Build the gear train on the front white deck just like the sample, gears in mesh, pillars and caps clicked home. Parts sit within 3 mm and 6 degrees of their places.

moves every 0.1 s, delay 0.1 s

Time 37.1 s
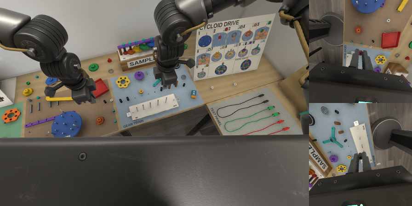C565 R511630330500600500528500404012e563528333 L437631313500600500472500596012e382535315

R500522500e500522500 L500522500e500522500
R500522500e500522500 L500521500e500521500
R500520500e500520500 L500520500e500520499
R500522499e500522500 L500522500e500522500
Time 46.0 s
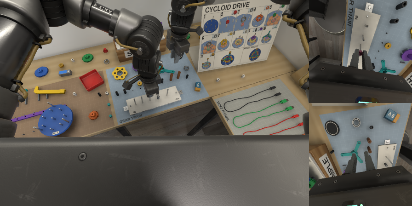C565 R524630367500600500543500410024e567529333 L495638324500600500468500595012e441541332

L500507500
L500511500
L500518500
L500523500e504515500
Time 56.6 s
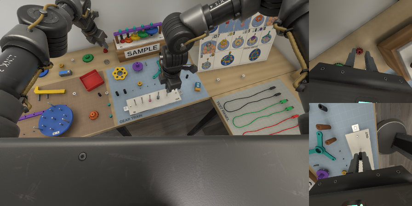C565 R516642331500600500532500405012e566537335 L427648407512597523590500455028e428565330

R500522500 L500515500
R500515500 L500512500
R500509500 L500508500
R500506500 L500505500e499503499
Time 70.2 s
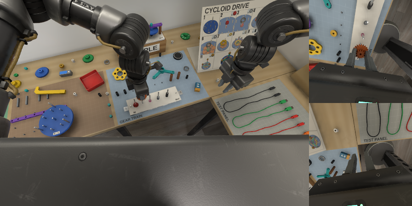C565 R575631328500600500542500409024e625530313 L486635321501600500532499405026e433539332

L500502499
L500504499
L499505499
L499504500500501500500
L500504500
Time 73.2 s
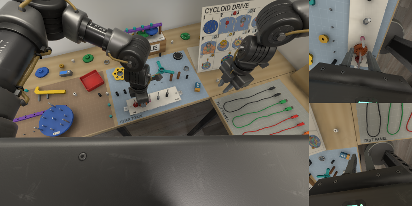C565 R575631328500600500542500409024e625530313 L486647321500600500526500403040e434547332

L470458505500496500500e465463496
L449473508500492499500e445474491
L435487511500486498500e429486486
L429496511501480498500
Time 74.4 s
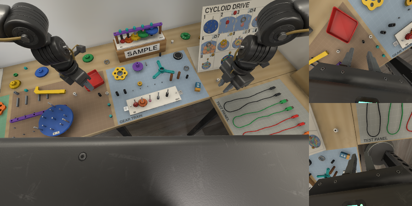C565 R575630328500600500542500409024e625529313 L424632331505600508584500445040e370537304

L428500512504471499500
L428500513504471500500e471504458
L428500513504471500500e478502464
L428499513504471500500
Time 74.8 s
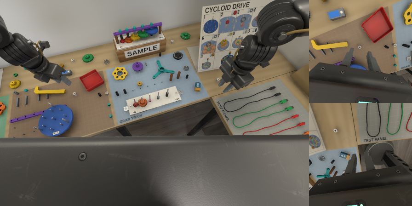C565 R575630328500600500542500409024e625529313 L393632336502599514599500485040e354540283

L427499513504471501500
L427500512503471501500
L427500512503471502500
L428499513504471502500
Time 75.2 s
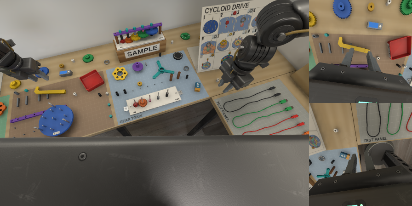C565 R575630328500600500542500409024e625530313 L369632340497598517598500518040e349542276

L427499513504471502500e500501499
L427500513504472502500e503501507
L427500513503473503500e506502514
L432508512503475503500e510508521
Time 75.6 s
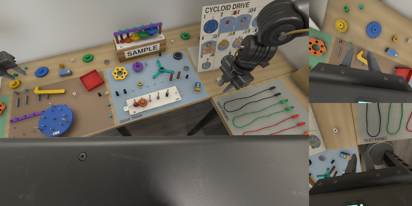C565 R575630328500600500542500409024e625529313 L341632344489598519585500553040e349542274

L442520510502480503500e514514526
L458530508501487502500
L476535506501494502500
L490531504
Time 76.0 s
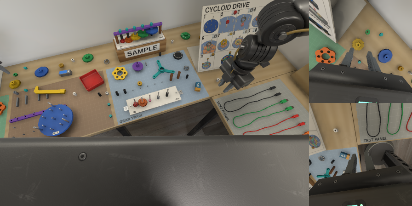C565 R575630328500600500542500409024e625529313 L318638347481597517567500574040e353547283

L498523502
L501513502
L502507501
hold
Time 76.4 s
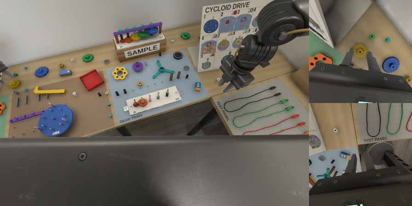C565 R575630328500600500542500409024e625529313 L315647348480596517566500575040e355553286

hold
L500501500
hold
hold
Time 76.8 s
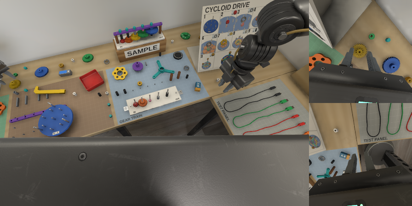C565 R575630328500600500542500409024e625529313 L316648348480596517566500575040e355554286

hold
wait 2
L501499500
hold
hold
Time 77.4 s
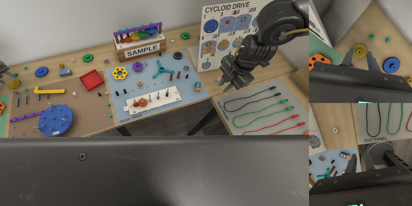C565 R575630328500600500542500409024e625529313 L316648348480596517566500575040e355553286

hold
L499506500500486499500
L498512499500475499500
L499516500500477499500
L499514500500489500500
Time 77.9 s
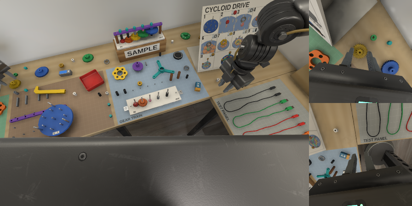C565 R575630328500600500542500409024e625529313 L315651348478597513550500586040e358557291

L500509500
L500505499
L500502499500500500500
hold
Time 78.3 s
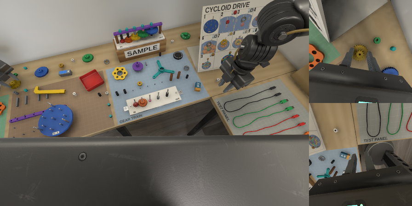C565 R575630328500600500542500409024e625529313 L315654348478597512546500589040e359559292

hold
hold
hold
L500499500500500500460
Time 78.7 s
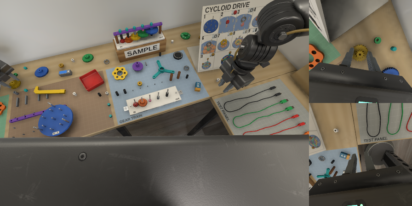C565 R575630328500600500542500409024e625529313 L315654348478597512546500589040e360560292

hold
hold
L500500500
hold
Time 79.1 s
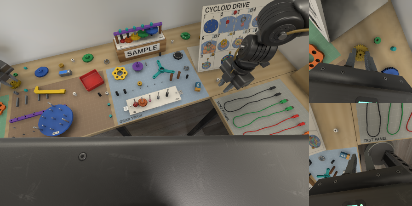C565 R575630328500600500542500409024e625529313 L315654348478597512546500589026e360560292

hold
L500495500
L500487500
L501472500
L503456499e489469489
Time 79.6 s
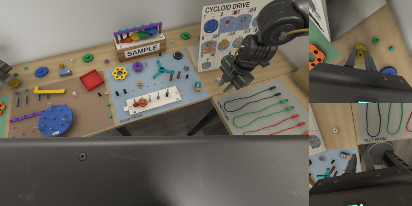C565 R575630328500600500542500409024e625529313 L315651348477597512546500589026e359558291

L513446498500501500500
L529445495500504500500
L547458493499510500500
L562475492499517500500
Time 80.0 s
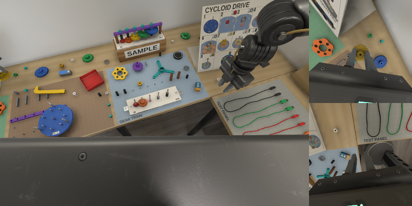C565 R575630328500600500542500409024e625529313 L324631347478597514550500586026e352544281

L571491491499524500500e490490478
L575498491500529499500
L576500491500531499500
L576500491499531499500
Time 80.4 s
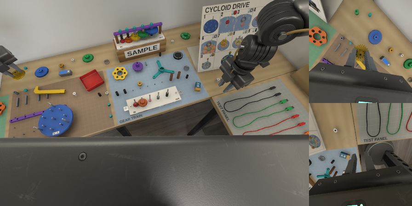C565 R575630328500600500542500409024e625529313 L351628344483596520576500565026e349542274

L578501490499532499500
L577501490499532499500e505497511
L577501490500532499500e509496518
L578501490500532499500e512495523
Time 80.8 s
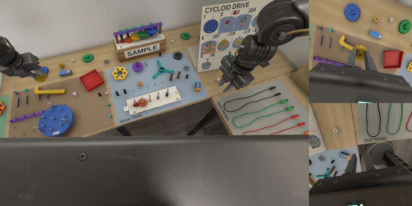C565 R575630328500600500542500409024e625529313 L376628341491597524594501534026e350542276

L578501490500532500500
L577501490499532500500
L578500490499532499500
L577501489499532499500e528497540
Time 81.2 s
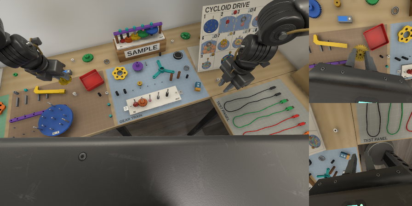C565 R575630328500600500542500409024e625529313 L408628337502597526599501489026e358540290

L577501488500532499500e536495544
L577501488500532500500
L576500488500531500500
L575499488499531499500
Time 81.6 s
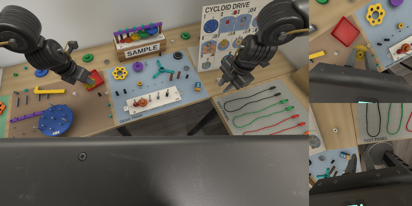C565 R575630328500600500542500409024e625529313 L433628334511597524589501454026e368538303

L574500488499531499500
L575500488500531499500e559501538
L575500488500531500500e562500535
L574499488500530500500e565500530
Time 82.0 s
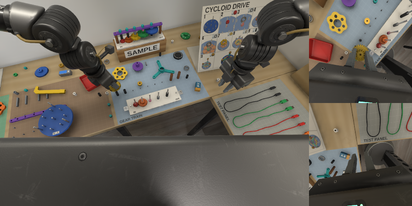C565 R575630328500600500542500409024e625529313 L465629329520597516560501420026e394539322

L571500488500526500500e564502525
L564499489500519499500e561501518
L553502491500512499500
L540508493500507499500
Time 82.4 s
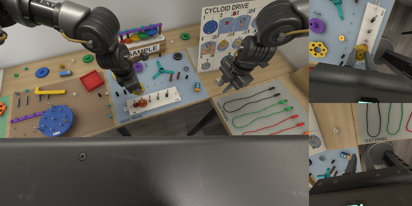C565 R575630328500600500542500409024e624529313 L487629325524597510537500407026e412539329

L527510496500504500500
L513513498
L504510500
L500506500
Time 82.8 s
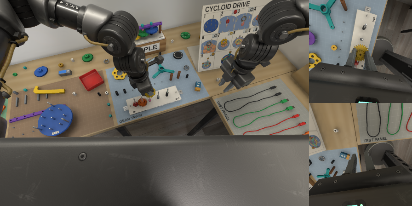C565 R575629328500600500542500409024e625529313 L496632324524597508532500405026e424542331

L500503500
hold
hold
hold
L500502500
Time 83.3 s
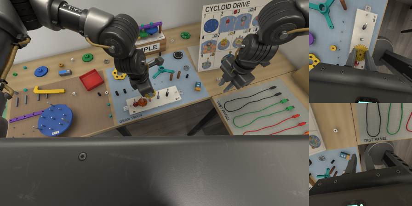C565 R575629328500600500542500409024e625529313 L496633324524597508532500405026e424544332

L500504499
L500505499
L500504499
L500504500500499500500
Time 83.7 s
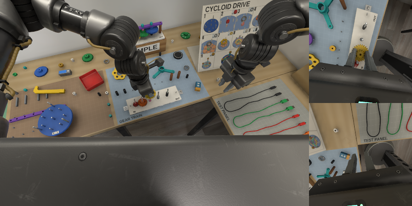C565 R575629328500600500542500409024e625529313 L496634324524597509532500405026e425545332

L500505500500498500500
L500508500500496499500
L500512500500494499500
L500518500
